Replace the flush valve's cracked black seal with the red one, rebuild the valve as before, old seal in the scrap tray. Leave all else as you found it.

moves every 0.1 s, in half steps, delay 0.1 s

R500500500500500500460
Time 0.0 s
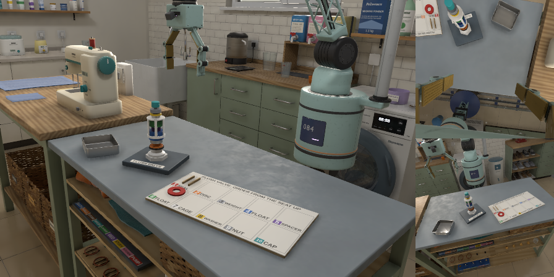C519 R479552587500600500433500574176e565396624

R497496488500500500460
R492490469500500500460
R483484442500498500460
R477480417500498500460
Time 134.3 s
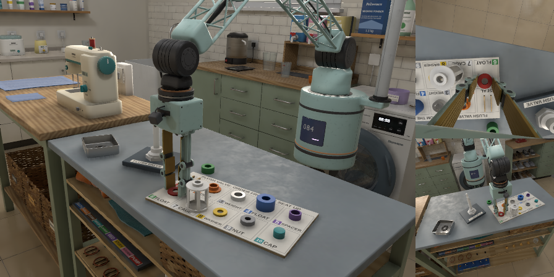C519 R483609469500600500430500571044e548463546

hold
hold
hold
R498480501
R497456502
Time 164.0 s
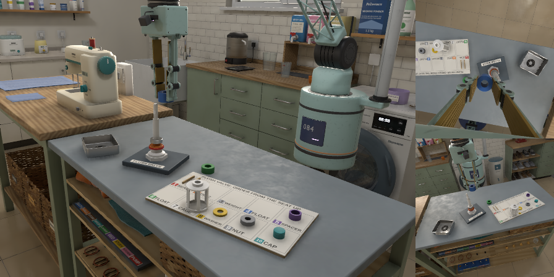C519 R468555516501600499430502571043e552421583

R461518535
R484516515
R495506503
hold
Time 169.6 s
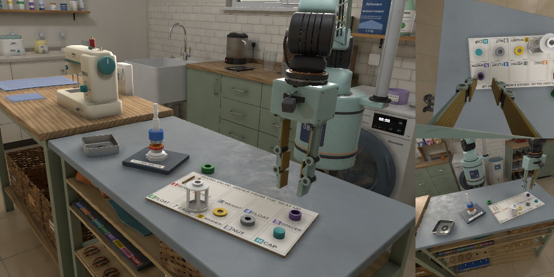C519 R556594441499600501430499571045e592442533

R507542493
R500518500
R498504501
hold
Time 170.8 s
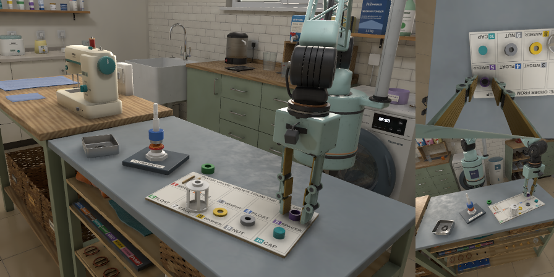C519 R558608440500600500430500571045e591451527

R500500500500500500473
hold
R500500500
hold
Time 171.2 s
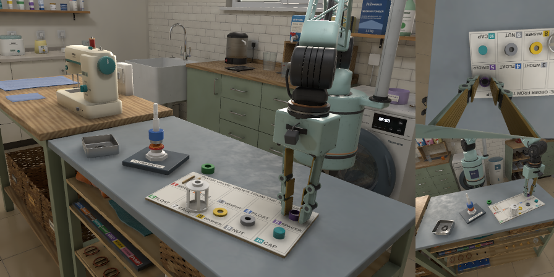C519 R558608440500600500430500571030e591451527

hold
hold
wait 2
R500476500
R497450502
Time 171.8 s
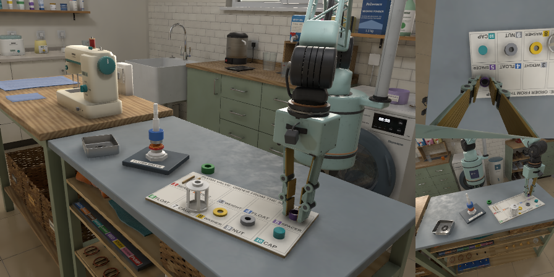C519 R558608440500600500430500571028e591451527

R475430521
R451432542
R430442561
R419448570
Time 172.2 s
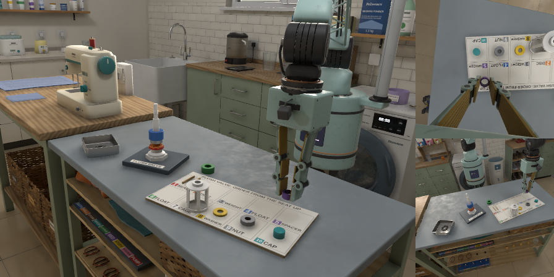C519 R551595446500600499430500571028e590443533

R415454570
R416456572
R416454569
R416456569
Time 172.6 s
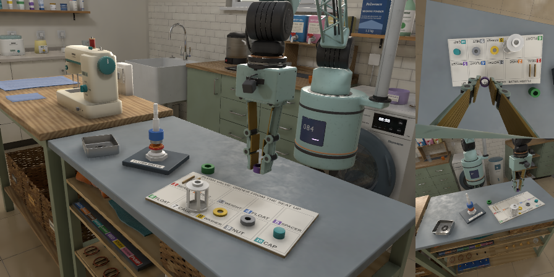C519 R534585460501600499430501571028e581434545

R416454569
R416454572
R416454572
R416454569
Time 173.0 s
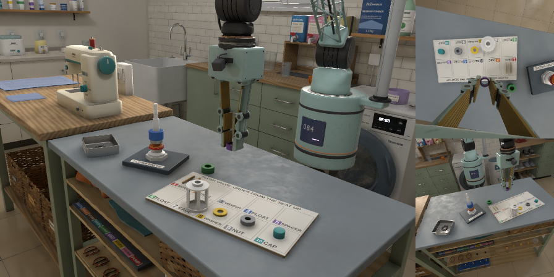C519 R517576475501600499430501571028e574428556

R416456569
R416456569
R415454570
R416456569
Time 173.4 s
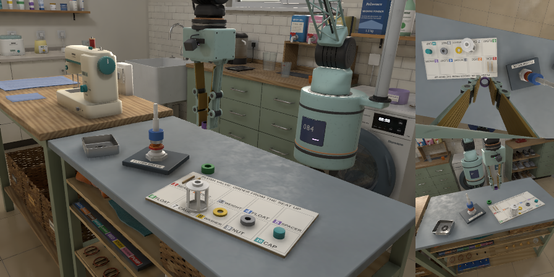C519 R500566489501600499430501571028e567423567

R417456571
R416460572
R414470573
R412480574501500502500
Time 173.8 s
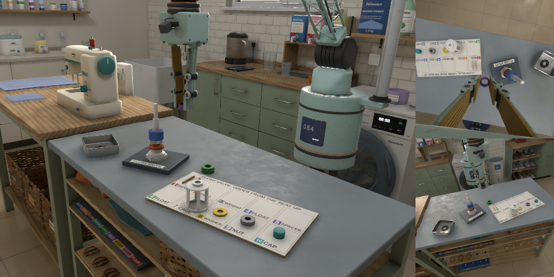C519 R483557504501600499430501571028e560420577

R411492575
R413498571
R434510556
R458518535
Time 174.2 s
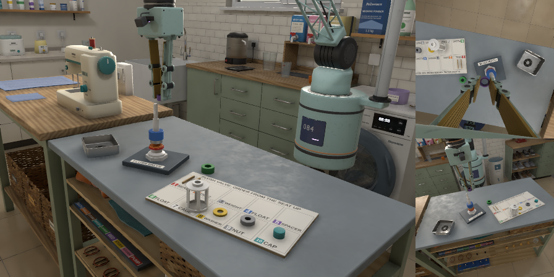C519 R465556519501600499429502571028e550422585

R481514515
hold
R502500499
hold
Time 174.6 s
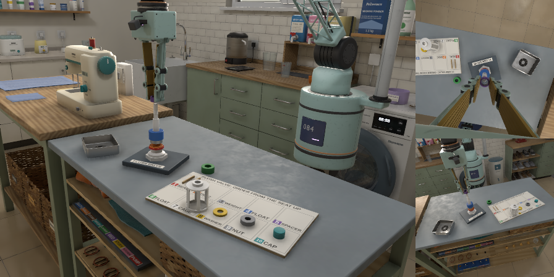C519 R461558523500600499430501571028e547424587

R502504499
R502518499
R500538500
R499552498
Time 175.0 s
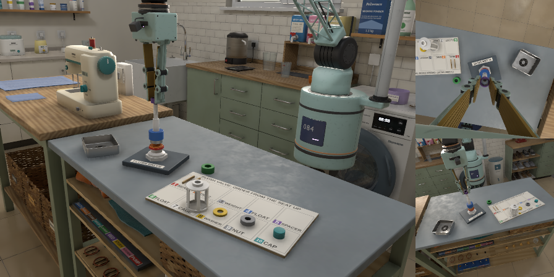C519 R461560523500600500429500571028e547424586

R499556498
R500556500
R500558500
R500554500
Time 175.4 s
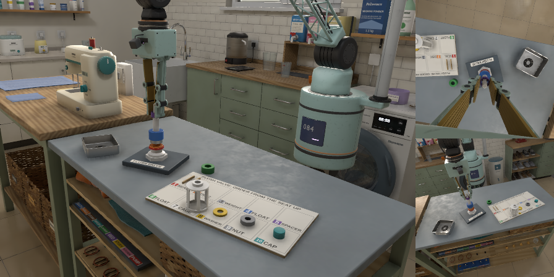C519 R461572522500600500430500571028e544428584

R500546500
R501536502
R500524500
R500512500
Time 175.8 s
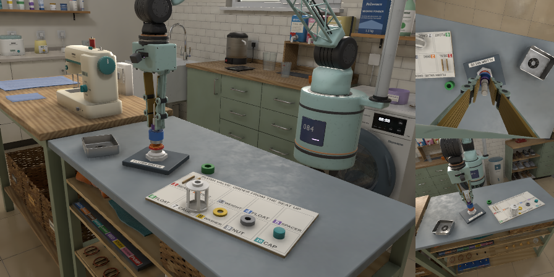C519 R461581522500600500430500571028e541432582

hold
hold
R500500500500500500511
hold
hold
